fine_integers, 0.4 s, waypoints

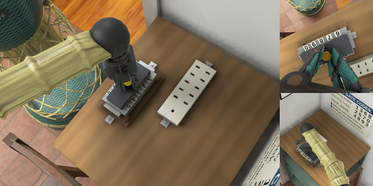R 615 177 93, 0 1 -100, 45 89 1, 22. Camera 954 64 858, -34 14 -93, 62 77 -11
61487,17692,9312,7269,30538,99,2217

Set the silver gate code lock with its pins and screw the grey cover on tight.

61507,17549,9392,19291,24805,24,1212
